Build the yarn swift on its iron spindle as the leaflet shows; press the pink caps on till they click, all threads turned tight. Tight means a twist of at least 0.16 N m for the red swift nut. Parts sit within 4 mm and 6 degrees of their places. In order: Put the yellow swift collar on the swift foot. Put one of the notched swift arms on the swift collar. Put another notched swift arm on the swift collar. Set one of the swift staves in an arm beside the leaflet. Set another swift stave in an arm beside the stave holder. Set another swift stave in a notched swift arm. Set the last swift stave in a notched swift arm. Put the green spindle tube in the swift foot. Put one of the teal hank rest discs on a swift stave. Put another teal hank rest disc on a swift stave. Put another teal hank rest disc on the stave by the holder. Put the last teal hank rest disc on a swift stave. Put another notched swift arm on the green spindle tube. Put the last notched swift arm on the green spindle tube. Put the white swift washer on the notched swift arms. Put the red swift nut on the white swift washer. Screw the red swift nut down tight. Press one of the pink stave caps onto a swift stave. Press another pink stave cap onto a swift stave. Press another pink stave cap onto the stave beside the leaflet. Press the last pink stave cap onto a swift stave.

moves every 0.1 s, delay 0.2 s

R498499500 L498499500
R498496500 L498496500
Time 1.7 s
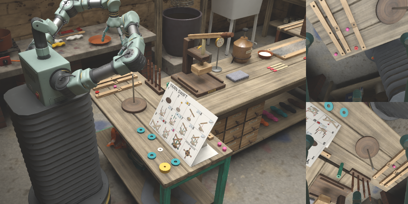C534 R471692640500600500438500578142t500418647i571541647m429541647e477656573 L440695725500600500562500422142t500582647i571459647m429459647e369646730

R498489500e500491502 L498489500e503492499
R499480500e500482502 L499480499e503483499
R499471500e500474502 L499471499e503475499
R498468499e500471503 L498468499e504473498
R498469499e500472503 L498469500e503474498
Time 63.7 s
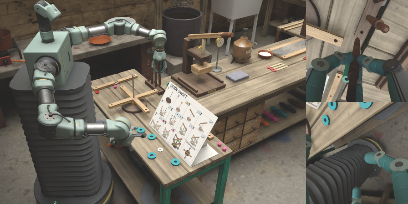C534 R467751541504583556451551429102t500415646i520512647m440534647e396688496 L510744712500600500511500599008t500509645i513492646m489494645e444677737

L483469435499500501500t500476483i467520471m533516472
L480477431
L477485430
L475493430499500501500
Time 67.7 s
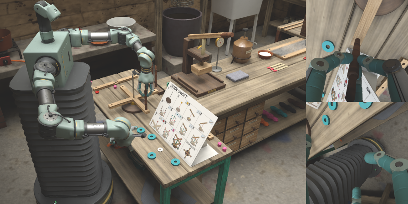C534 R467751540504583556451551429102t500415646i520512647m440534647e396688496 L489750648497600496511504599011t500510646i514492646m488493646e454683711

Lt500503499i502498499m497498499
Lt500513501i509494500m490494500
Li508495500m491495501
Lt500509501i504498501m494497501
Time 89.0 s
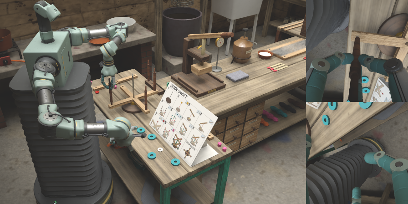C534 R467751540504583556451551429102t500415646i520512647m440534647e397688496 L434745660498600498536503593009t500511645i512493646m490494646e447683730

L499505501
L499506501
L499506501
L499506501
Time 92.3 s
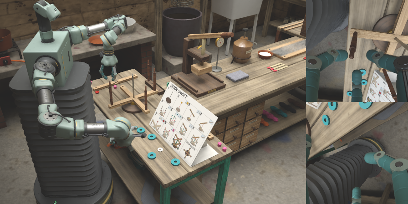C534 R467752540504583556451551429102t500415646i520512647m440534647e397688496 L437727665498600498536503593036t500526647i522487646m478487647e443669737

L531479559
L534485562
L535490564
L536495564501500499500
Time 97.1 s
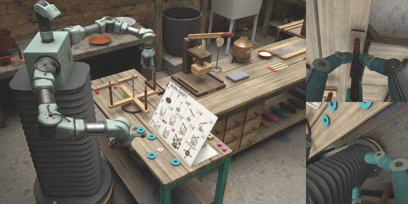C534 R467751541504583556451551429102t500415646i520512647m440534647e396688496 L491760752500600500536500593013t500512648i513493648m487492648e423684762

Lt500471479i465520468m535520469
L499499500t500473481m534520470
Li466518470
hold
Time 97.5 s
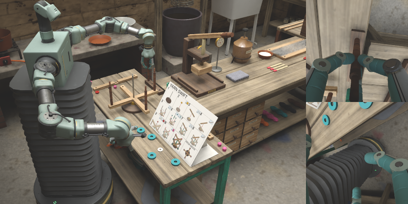C534 R467751541504583556451550429102t500415646i520512647m440534647e396688496 L491760752500600500536500593009t500510645i511494646m488492646e423684762

hold
L499491500
L498482500
L496473499
L493469497
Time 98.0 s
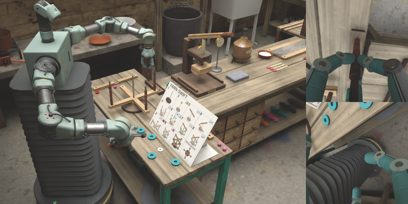C534 R468751541504583556451550429102t500415646i520512647m440534647e396688496 L491758752500600500536500593008t500509645i511494646m488492646e422683762

L487464491e491480506
L480459484499500500500e487478509
L469456476e480478513
L460458470498500501500i465517471e477481514
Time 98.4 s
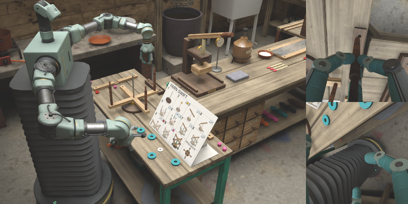C534 R467751541504583556451551429102t500415646i520512647m440534647e396688496 L488746750500600500536500593008t500509645i511494646m488492646e419676765

L454463464
L450471460t500476483i464513471m534522469
L447483457498500500500
L446493456
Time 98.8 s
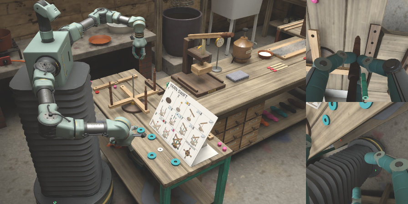C534 R467751541504583556451551429102t500415646i520512647m440534647e396688496 L473733738500600499536501593008t500509645i512497645m489491646e409671770

L448506458i463511471m533523469
L453514462
L461520469498500501500
L470521476i472516474m526517476
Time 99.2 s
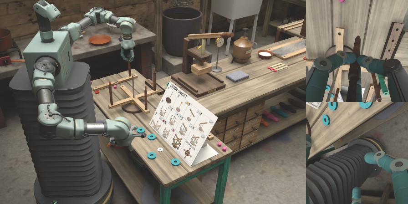C534 R467751541504583556451551429102t500415646i520512647m440534647e397688496 L455733723501600498536502593000t500503641i507496643m494495643e404672773

L481520484t500482487i472517474
L490516492t500505505i501500503m498500504
L495509497i500499503
Lt500503504i498499502m499501503
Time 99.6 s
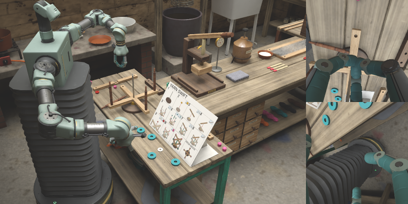C534 R467751541504583556451551429102t500415646i520512647m440534647e397688496 L447741716500600497536503593000t500504643i508497645m494495644e403676774

Lt500499502i495501500m504503500
Lt500497500i495502499
Lt500491495i486507492m513508492
Lt500496497i493504496m507504496
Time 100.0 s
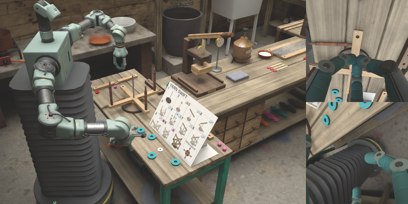C534 R467751541504583556451551429102t500415646i520512647m440534647e397688496 L447742716500600496536503593000t500507647i508496648m493496648e403677774

Lt500496498
hold
hold
Lt500496498i494503497m505503497
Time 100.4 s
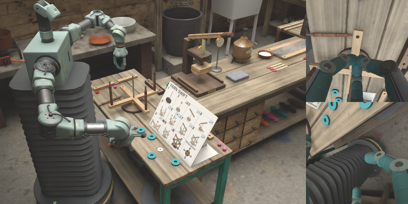C534 R467751541504583556451551429102t500415646i520512647m440534647e397688496 L447742716500600496536503593000t500507647i507496647m494496647e403677774

hold
hold
Li494503497
hold
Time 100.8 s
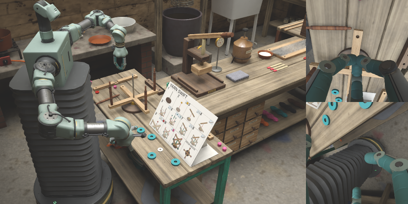C534 R467751541504583556451551429102t500415646i520512647m440534647e397688496 L447742716500600496536503593000t500507647i507496647m493496647e403677774

Lm505503497
Lt500497498
Li495502497
hold
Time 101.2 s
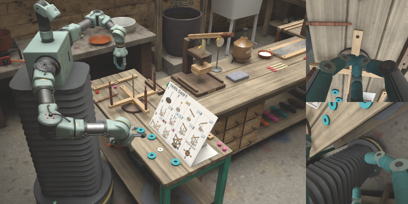C534 R467751541504583556451551429102t500415646i520512647m440534647e397688496 L447742716500600496536503593000t500507647i507496647m493496647e403677774

hold
hold
R503491501498500500500t500509501i507504500m503498500 L497504493500499500500m504502497
R509482501495500500500t500516501m510495500 L496511484500498500500t500506500i503498499m497498499
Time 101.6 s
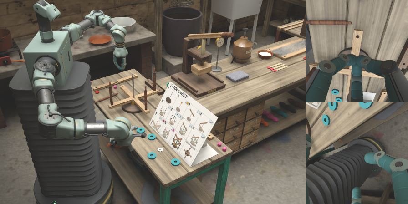C534 R467751541504583556451551429102t500415646i520512647m440534647e397688496 L447742716500600496536503593000t500507646i507496647m493496647e403677774

R515470502490499500500t500517500 L494518473501496500500t500519501i515491500m485491500
R520463502486499500500t500518500m510495500 L494524466501495500500t500523500i521487500m479487500
R524454503480498501500t500518500m509495500 L492528459502493500500t500520500i519489501m481489501
R528448504475498501500t500516500m510494500 L491531456502492500500i511494500m489494500
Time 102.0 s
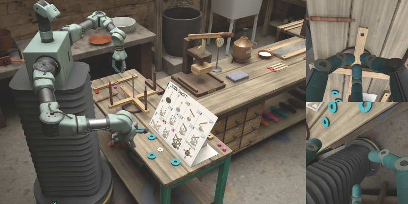C534 R472743541503588548452543424086t500435647i526515647m450529647e401685498 L445747708500600497533503595028t500523647i518489647m482489647e410679770

R529444504473498501500t500513500m510494500 L491529457501492500500
R529445504473498501500t500510500m510494500 L492526462501494500500t500501500
R525451503477498501500t500512500m510494500 L493520471500495500500
R521458503482499501500t500512500m511494500 L494515478t500499500
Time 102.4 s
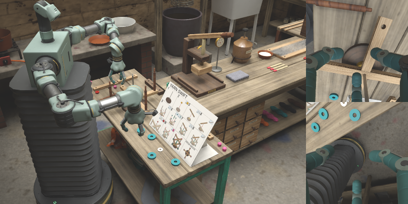C534 R482726541501598519454518413065t500454647i527516647m462522647e415675505 L443758693500600500524500597051t500534647i529483647m471483647e424688760

R515467502488499501500t500506500i499499500m502499500 L496508488
R511475502492499501500t500508497i490494496m511494496 L497503494
R506485501t500505500i501500500m503498500
Rt500508498i493496497m509495497 L499499500500500500500
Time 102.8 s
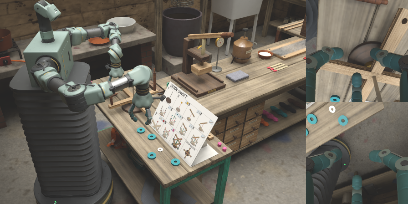C534 R489714541499600502455501411048t500465646i524514646m471517646e424665513 L442762688500600500521500598051t500533647i529483647m471483647e428692756

Rt500514496i486492494m516490494
Rt500499500i504503501m498501501
hold
hold
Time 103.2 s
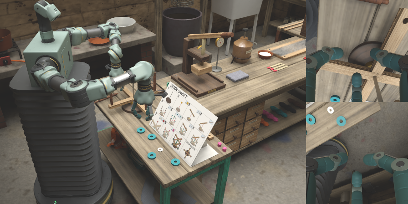C534 R490712541499600500455500411025t500477644i516509643m483510643e426664514 L442762687499600500521500598051t500533647i529483647m471483647e428692756

Rt500497501
R498499502i502501501
hold
hold
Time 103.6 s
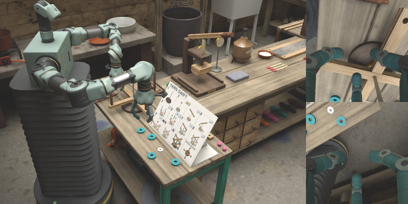C534 R490712541499600500455500411046t500469646i527516646m473515646e426664514 L442762687499600500521500598051t500533647i529483647m471483647e428692756

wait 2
B500499505
B501496515
B502493526
B503491536
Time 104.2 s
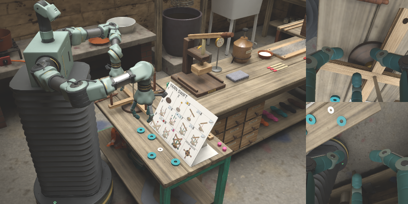C534 R491712542499600500456500410047t500469646i527516647m473515647e428664515 L441762688499600500520500598051t500533647i529483647m471483647e426692756

B503489546
B504487555
L498499500 B505485562
B505484568
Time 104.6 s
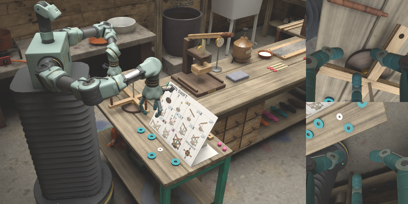C534 R503712555499600500467500406047t500469646i527516647m473515647e445664521 L436762694499600500508500600051t500533647i529483647m471483647e411692760

B506483573
B506482577
B506481579
B506481580
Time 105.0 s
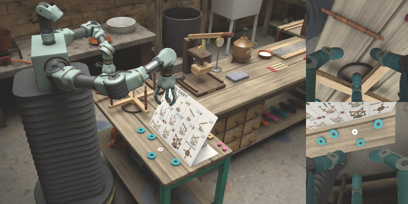C534 R519712580499600500487500401047t500469646i527516647m473515647e471664536 L424762702500600499487500599051t500533647i529483647m471483647e386692762

B507481579
B506482576
B506483572
B505484567
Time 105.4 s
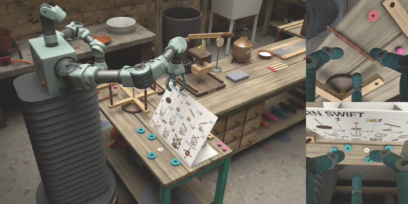C534 R531712613499600500511500401047t500469646i527516647m473515647e495664558 L410762708500600499464500593051t500533647i529483647m471483647e358692757

B505486561
R498498500 B504488553
B503490544
B502492534
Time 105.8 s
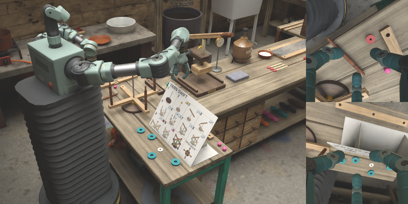C534 R535712641499600500531500405047t500469646i527516647m473515647e509664579 L398762711500600499447500585051t500533647i529483647m471483647e338692750

B502494524
B501496513
hold
hold
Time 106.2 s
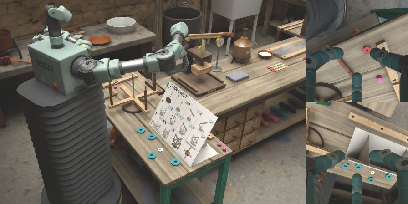C534 R534712655499600500539500408047t500469646i527516647m473515647e514664588 L391762712500600499439500579051t500533647i529483647m471483647e330692745

hold
hold
hold
hold
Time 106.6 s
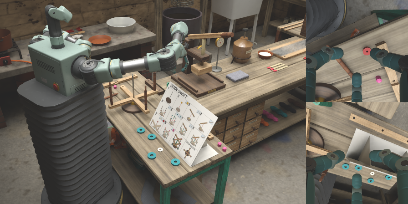C534 R534712655499600500540500408047t500469646i527516647m473515647e514664588 L391762712500600499439500579051t500533647i529483647m471483647e330692745

L508501496
L518503491
L531508486
L539513483
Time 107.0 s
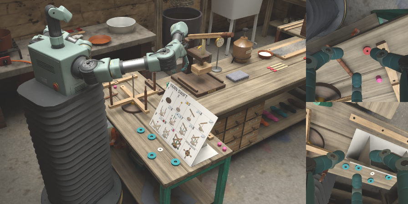C534 R534712655499600500540500408047t500469646i527516647m473515647e514664588 L394763711500600499439500579051t500533647i529483647m471483647e334693745

L545521481
L547527480
L540531482501499499500
L531531486
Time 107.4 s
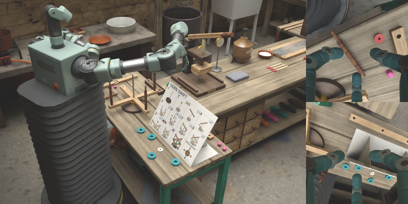C534 R535712655499600500540500408047t500469646i527516647m473515647e514664588 L409770704499600499439500579051t500533647i529483647m471483647e351699743

L518527491
L508522495
L502514498
hold
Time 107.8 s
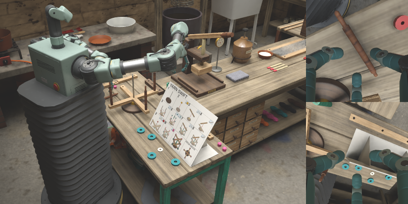C534 R535712655499600500540500408047t500469646i527516647m473515647e514664588 L418780701500600500438500578051t500533647i529483647m471483647e361707740

L499501500500500500500
hold
hold
L498503500
L498509500e501503499
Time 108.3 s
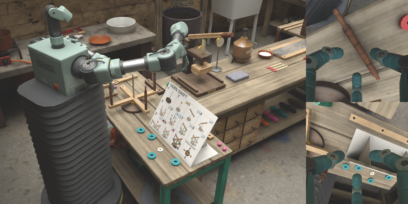C534 R535712655499600500540500408047t500469646i527516647m473515647e514664588 L418782700500600500438500578051t500533647i529483647m471483647e361709739

L498514500
L498516500
L498517500
L499516500
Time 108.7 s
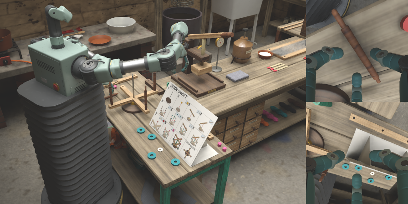C534 R535712655499600500540500408047t500469646i527516647m473515647e514664588 L418785701500600500438500579051t500533647i529483647m471483647e361710738

L499513499
L499509499
L499505500
hold
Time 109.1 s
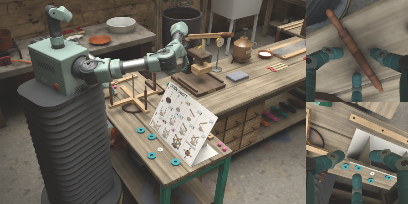C534 R535712655499600500540500408047t500469646i527516647m473515647e514664588 L418791701500600500438500578051t500533647i529483647m471483647e361714737

hold
Li499500500
hold
Lt500496500i496502500m504502500
Lt500495500i495503500m504503500
Lt500495500m504503500
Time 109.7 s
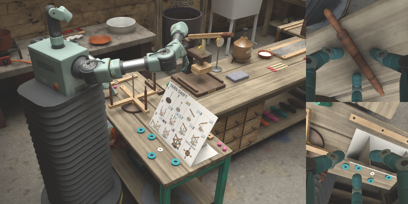C534 R535712655499600500540500408047t500469646i527516647m473515647e514664588 L418792701500600500438500578049t500532647i528483647m472483647e361714737

Lt500495500i496503500m504503500
Lt500495500i496503500m504502500
Lt500495500i495503500m504502500
Lt500495500i495503500m504502500
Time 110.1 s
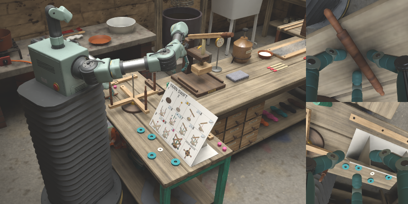C534 R535712655499600500540500408047t500469646i527516647m473515647e514664588 L418792701500600500438500578036t500525647i523487647m477487647e361714737

Lt500495500i495503500m504503500
Lt500495500i495503500m504503500
Lt500495500i495503500m505503500
Lt500500499i499500500m505503500
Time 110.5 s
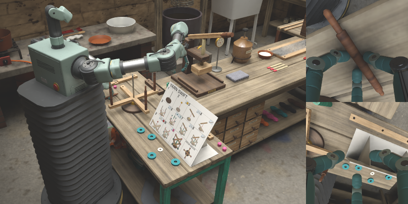C534 R535712655499600500540500408047t500469646i527516647m473515647e514664588 L418792701500600500438500578025t500519647i518490647m481489647e361714737

Lt500501499m505503499
Lm506504499
Lt500493497i492505496m507504496
Lt500481491i478514487m518511488
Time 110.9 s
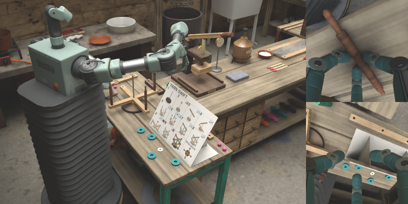C534 R535712655499600500540500408047t500469646i527516647m473515647e514664588 L418792701500600500438500578022t500521647i517490647m486492647e361714737

Lt500471484i468520475m528517477
Lt500469481i473519477m526520476
Lt500471482i476518477m525518477
hold
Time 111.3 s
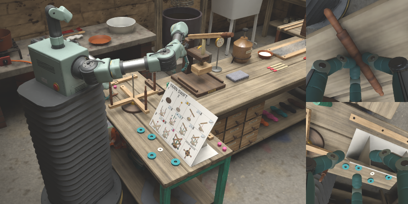C534 R535712655499600500540500408047t500469646i527516647m473515647e514664588 L418792701500600500438500578008t500517646i505493642m495493642e361714737

hold
L498490499m524519477
L498481500
L498472501497496498500
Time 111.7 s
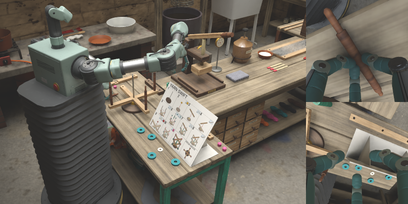C534 R535712655499600500540500408047t500469646i527516647m473515647e514664588 L418792701500600500438500579008t500517645i506493642m495492642e361714737

L498466502494492496500
L498460504489487493500
L497456506485483490500
L496455509481479489500
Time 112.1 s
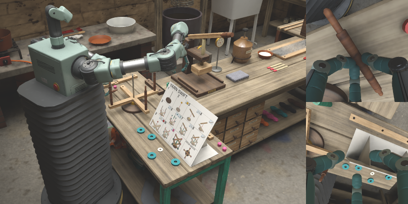C534 R535712655499600500540500408047t500469646i527516647m473515647e514664588 L418781701504600494432507573008t500517645i506493642m495492642e355710740

L495455512478476489500
L496457515475475490500e450499500
L497460517474476491500e454499498
L498463519472477493500
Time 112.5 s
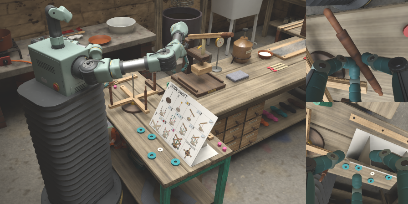C534 R534712655499600500540500408047t500469646i527516647m473515647e514664588 L417765704521594473418532547008t500517645i506493642m495492642e337709742

L499466520471478494500
L501468522470479496500
L503471523469480497500
L507473524468481498500
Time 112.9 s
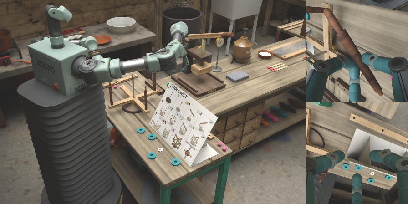C534 R534712655499600500540500408047t500469646i527516647m473515647e514664588 L417752711538578451413548509008t500517645i506493642m495492642e324710740

L512475523467482499500
L519478521466484500500
L525482518466486501500
L532488512465488501500
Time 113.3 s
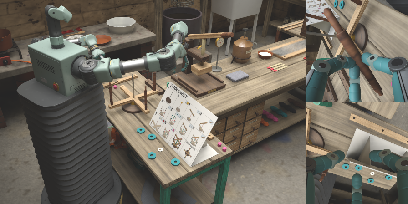C534 R534712655499600500540500408047t500469646i527516647m473515647e514664588 L422743719552555434415545471007t500517645i506493642m495492642e323713738

L537494505465490502500
L540501497466492503500
L540508491468494503500
L535515488472496503500
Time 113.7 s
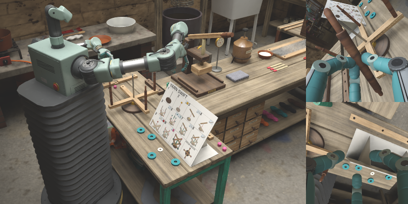C534 R534712655499600500540500408047t500469646i527516647m473515647e514664588 L435740722560526424420524445007t500517645i506493642m495492642e335722736

L528521487476498502500
L517523491483498502500
L508522494489499501500
L502515497
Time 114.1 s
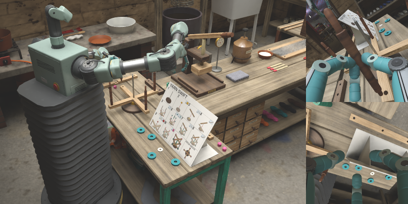C534 R535712655499600500540500408047t500469646i527516647m473515647e514664588 L446746718562504422422502438007t500517645i506493642m495492642e348731730

L500507498498500500500
L499501499
hold
hold
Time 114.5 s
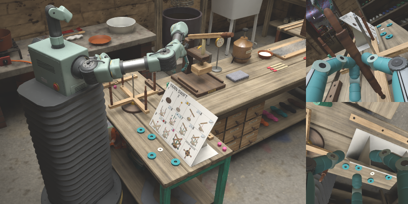C534 R535712655499600500540500408047t500469646i527516647m473515647e514664588 L447750717562500422422499438007t500517645i506493642m495492642e351733728

hold
L498500500
L498502500
L498504499
L499505499500500501500
L499506499
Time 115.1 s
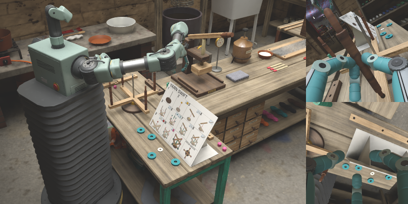C534 R535712655499600500540500408047t500469646i527516647m473515647e514664588 L447751717562500422422499438007t500517645i506493642m495492642e351733728

L499505500
L499505500
L498505499
L498505499
